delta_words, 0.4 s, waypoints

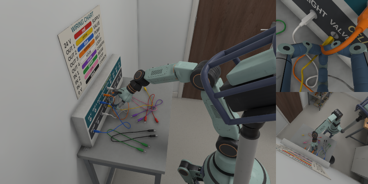R -162 751 765, -70 69 -18, -15 10 98, 1, tips 0 -9 134, 7 3 130, -6 6 135. Base. Camera 829, -1 64 77, 100 2 0

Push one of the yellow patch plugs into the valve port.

R left 6 away 2 tipaway 0 close 1t500509495i494498496m512490489 B500500500
